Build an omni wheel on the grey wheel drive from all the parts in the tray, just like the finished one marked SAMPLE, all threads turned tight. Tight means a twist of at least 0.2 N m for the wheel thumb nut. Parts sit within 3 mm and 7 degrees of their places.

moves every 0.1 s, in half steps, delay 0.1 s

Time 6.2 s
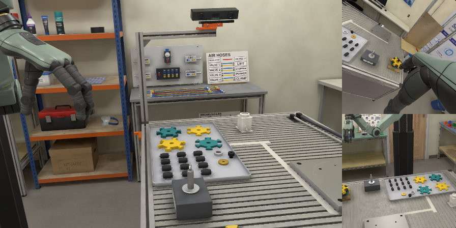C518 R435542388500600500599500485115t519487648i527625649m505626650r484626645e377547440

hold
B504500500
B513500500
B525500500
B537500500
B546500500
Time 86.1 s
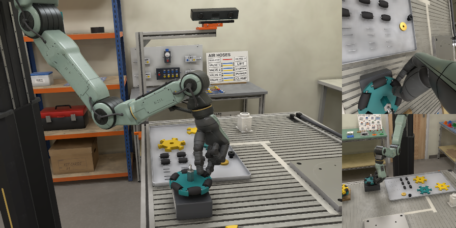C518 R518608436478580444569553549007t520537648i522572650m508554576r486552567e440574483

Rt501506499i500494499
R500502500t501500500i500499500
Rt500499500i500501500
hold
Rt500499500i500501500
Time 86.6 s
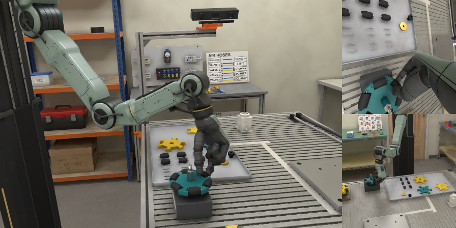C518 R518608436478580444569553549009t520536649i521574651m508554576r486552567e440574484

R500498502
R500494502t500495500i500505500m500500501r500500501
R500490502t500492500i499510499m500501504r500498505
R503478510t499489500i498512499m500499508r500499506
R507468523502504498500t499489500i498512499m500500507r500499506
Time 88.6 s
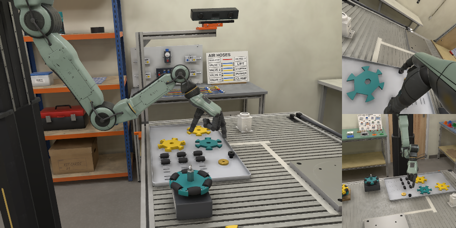C518 R531608518495600508592508461082t519487647i519624648m508552589r486548580e427587515

R508554576504526483500
R502554542503516490500
R501546514501508494500
R500528500
hold
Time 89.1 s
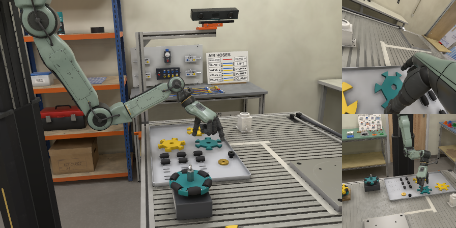C518 R533620535509599510582498443082t519487648i519624648m508552589r486548580e420589522

hold
hold
Rt500497499i503499501
Rt500493497i503506498
Ri503506498
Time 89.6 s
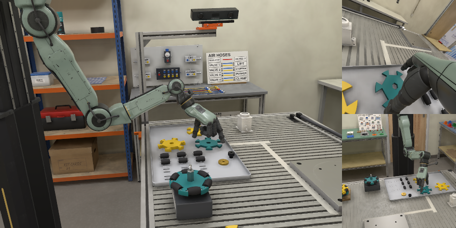C518 R533622535510599510582498443083t519487647i520625648m508552589r486548580e420590521

Ri503506498
Rt502499500i504506498
Rt504500501i503506498
Rt504500501i504505498
Rt498500500i503505498
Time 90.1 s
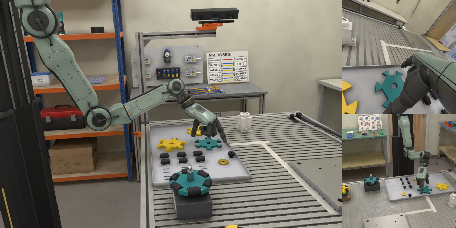C518 R533622535510599510582498443093t520480645i525633646m508552589r486548580e420590521

hold
Ri501502499
Ri501502499
hold
hold
hold
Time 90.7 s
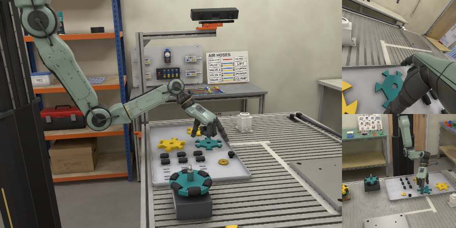C518 R533622535510599510582498443097t519480645i529640643m508552589r486548580e420590521

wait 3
R498512500
R494524503
R496524502
R498516502
R498512500
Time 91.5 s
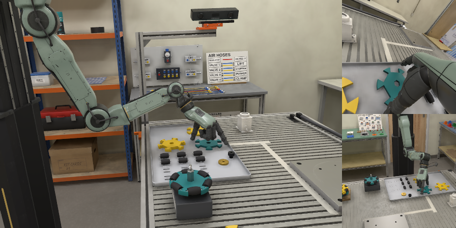C518 R533627535510599510582498443097t519480645i529640643m508552589r486548580e418590521

R500508500
hold
hold
Rt500509503i490484506
Rt500512504i490481507
hold
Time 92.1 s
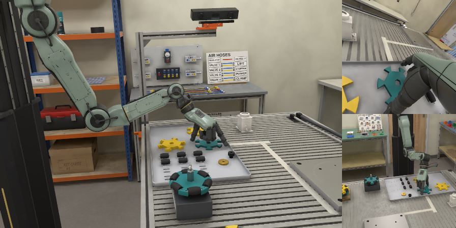C518 R532628535510599511582498443095t519480645i527637644m508552589r486548580e418590521

Ri499497501
Rt500507502i500499500
Rt500510503i500494502m500500498r500500497
Rt500512503i500492502m500500496r500500496
Rt500514504i500490503
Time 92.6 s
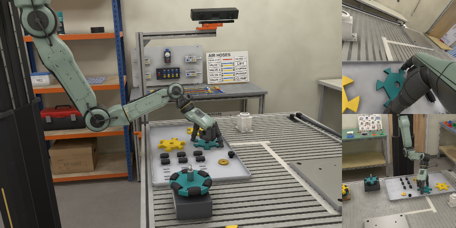C518 R532627535509599511582498443086t519483646i520624649m508553589r486548579e418590521

Rt500516504i500489503m500500496r500500496
Rm500500496
R500504498m500500496r500500497
R500502498m500500496r500501497
R502500498
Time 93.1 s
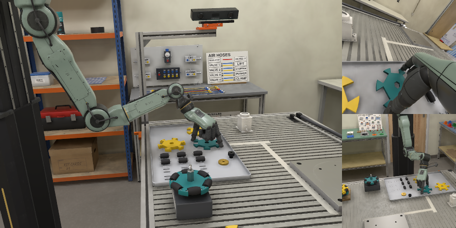C518 R532627535510599511582498443084t519484647i520622649m508553583r486548574e418590521

R502494498m500500496r500501497
R500486500
R500470500m500501497r500501497
R500454498
R496428484500502500500
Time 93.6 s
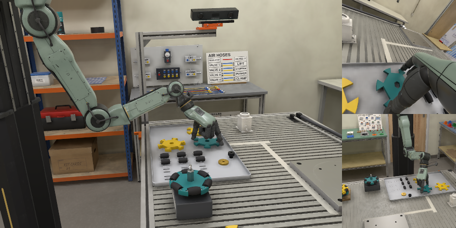C518 R532624535510599510582498443083t519485647i520623649m508553577r486550569e419590521

R492410467500504500500t499514504r500502499
R485416437500506502500
R478432408500508502500
R474450390500510502500
R471464382500510502500
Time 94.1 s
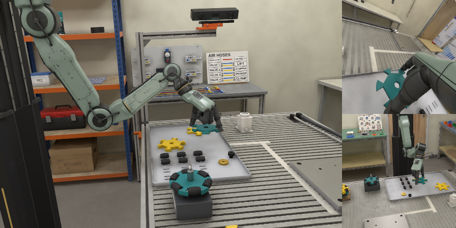C518 R529603522511599510579498439084t518485647i520623649m508554576r486552567e422589518

R469474381500510502500
R469478381500510502500
R471480380498512502500
R471480380498512500500
R471480380500512500500
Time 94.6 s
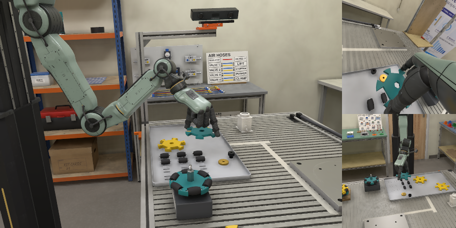C518 R521596489511599510573499432084t518485647i520623649m508554576r486552567e420590508

R471480382500512502500
R471480382498510502500
R471482382498510500500
R471484382500510500500
R471484382500508500500
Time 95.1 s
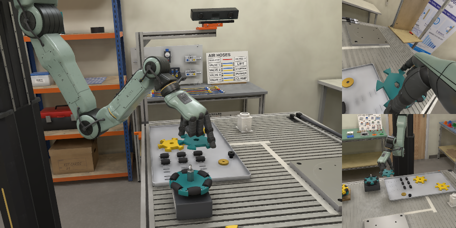C518 R513590456511599509566500425084t518485647i520623649m508554576r486552567e421588495

R472490388498508500500
R475500400498506500500
R483514431498504500500
R490524465498504500500
R497518488
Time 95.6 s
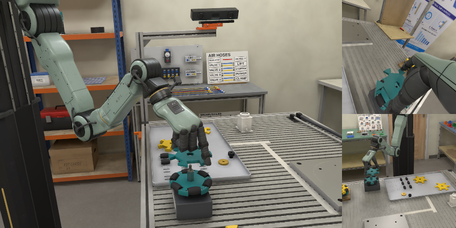C518 R507589429511599509561500421084t518485647i520623649m508554576r486552567e422585483

hold
R500500502
hold
R500502500
R502516500500498498500
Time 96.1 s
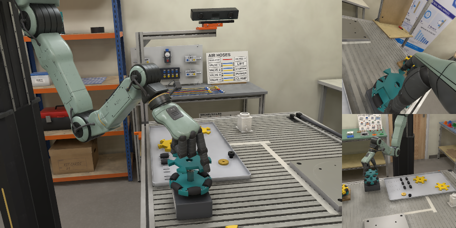C518 R506592426511599508560500420084t518485647i520623649m508554576r486552567e420586484

R502534502498496496500
R500538502
R500534502
R500532500t501514504
R500530500
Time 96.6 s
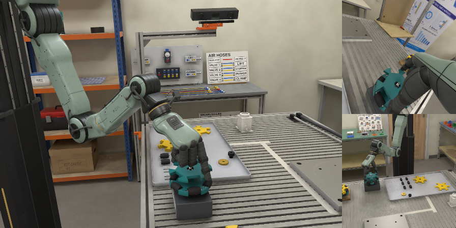C518 R507600426513599507562498421084t518485647i520623649m508554576r486552567e417588486

R500522500
R500514500
R500510500
R500508500
hold
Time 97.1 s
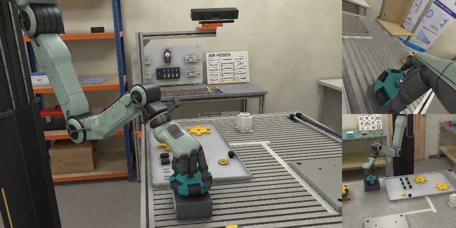C518 R507605426513599508562498421084t519485647i520623649m508554576r486552567e415589487

hold
hold
hold
hold
Rt499498499i500504498
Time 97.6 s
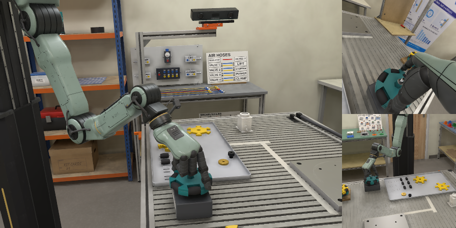C518 R507606426513599508562498421084t519485647i520623649m508554576r486552567e415589488

Rt499496499i501503499
Rt499494498i502503499
Rt500494498
Rt500497499
Rt500501500i500502499
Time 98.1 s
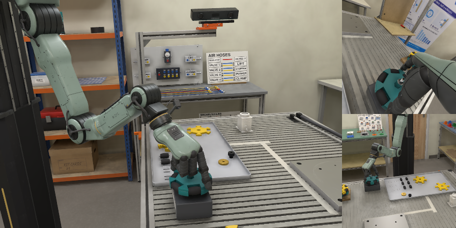C518 R507606426513599507562498421089t518481645i521623649m508554576r486552567e415589488

Rt500502501i499502499
Ri498502499
Rt500501500i498502499
hold
Rt500501500
Rt500499500i500502499
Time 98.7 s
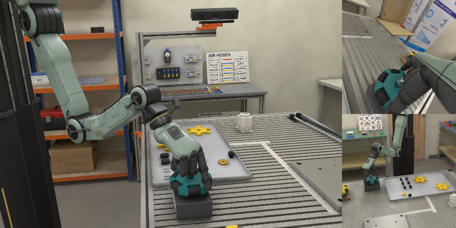C518 R507606426513599507562498421089t518480645i519623649m508554576r486552567e415589488

hold
Rt500499500i502502500
hold
Rt500501500
Ri500502499
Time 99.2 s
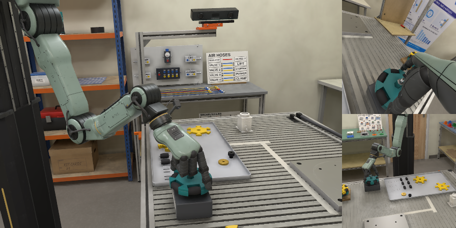C518 R507606426513599507562498421090t518480645i520624649m508554576r486552567e414589488

R500500500i502503499
Ri502504499
Rt500499500i503504499
Ri503504499
Rt500499500i503502499
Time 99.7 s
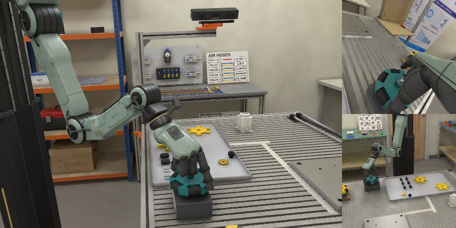C518 R507606426513599507562498421092t518481645i523629647m508554576r486552567e414589488

Rt500501500i503502499
Rt500501500
Ri503502499
R500496500t501513504i493496501m500499514r500496513
R500478504t501516504i492494502
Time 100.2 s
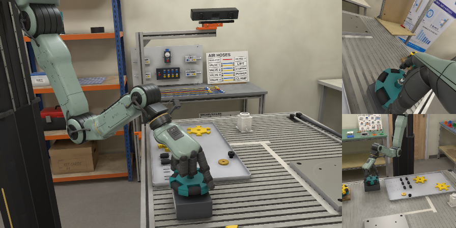C518 R507606426513599507562498421090t518481645i527627648m508554576r486552567e414589488

R497458514500498500500t501518503i493492501
R493460551500494500500t500507502i498498500
R492474591500490502500t501507502i500497501m500500498r500501498
R486492618498486502500t500508501i500492502m500499496r500500496
R485504626498482502500t500499499i500497500m499500500r500500501
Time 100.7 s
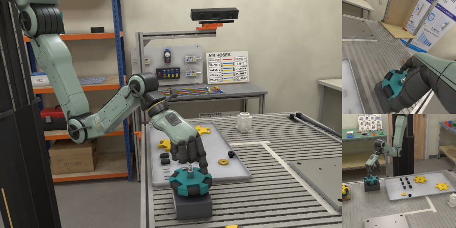C518 R505599437512599508565498424071t519496649i520620650m508553589r486548579e414590491

R483510628500478504500t500499499i500497499r500500502
R483512628500476504500t500500499
R485514628500474504500i500497500m500500501
R485514628500474504500t500504500i500496500
R484514630498474504500i500495500
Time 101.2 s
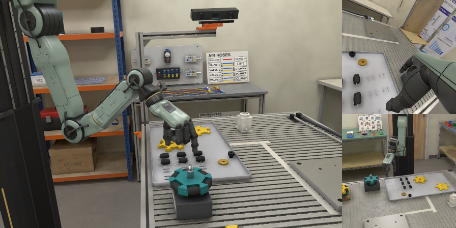C518 R501601472508599507579498439063t520501649i520613650m507553589r486549580e403595505

R484514630498474504500i500499500
R485514628500474502500i500499500
R485516626500474502500
R483522628500476504500i500499500
R483528626500478502500
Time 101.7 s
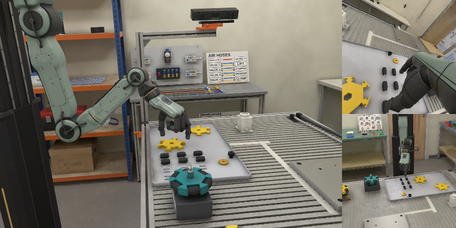C518 R497604504504600506590498457059t520503649i520609650m508552589r486549580e393597512

R486544612500482502500
R489558590500486502500
R493560551502490500500
R498552518502494500500
R498530504
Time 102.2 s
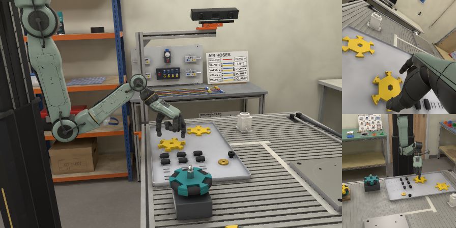C518 R493616533501600504596500473059t520503649i520609650m508552589r486549580e387597513

hold
R500502500
hold
R500502500
R500512500
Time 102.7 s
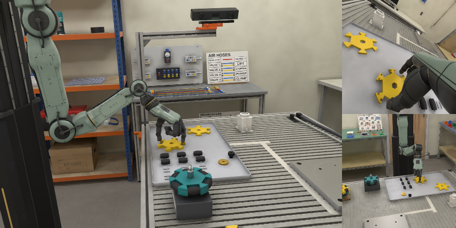C518 R493621534501600505597500474059t520503649i520609650m508552590r486549580e385597512

R500522500
R500522500
R500516500
R500510500
R500508500
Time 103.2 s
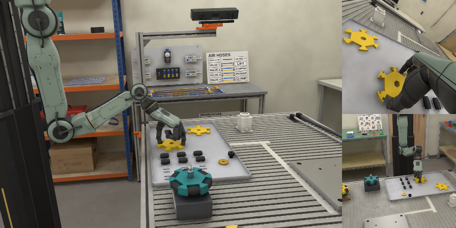C518 R493626534501600505597500474059t520503649i520609650m508552590r486549580e384597512

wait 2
Rt500503500i500497500
Rt500504500i500495500
hold
Rt500505500i500495500
Rt500505500i500495500
Ri500495500
Rt500505500i500494500
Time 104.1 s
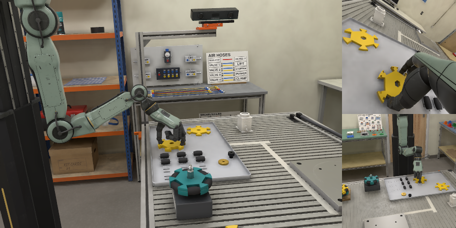C518 R493626534502600505597500474052t519507649i520604650m508552590r486549580e383597512

Rt500501500i500499500
Rt500505500i500495500m500500499r500500499
Rt501509500i501491500m500500496r500500496
Rt501513500i501488500
Ri501488500m500500496r500500496
R500500500t500513500i501487500m501500496r500500497
R500496500r500500497
R500482500m500500496r500501497
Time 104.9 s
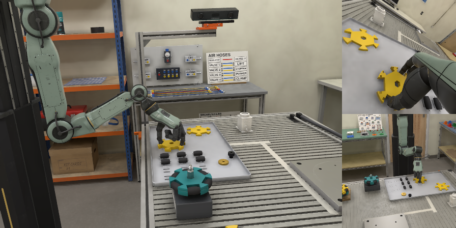C518 R493626534501600505597500474049t520509649i520602650m508552584r486549575e383597512

R500464500
R501442494500498500500t501513500m500500496r500501497
R502420480500494500500
R507412453500494500500m500500497r500501497
R510420423500492502500
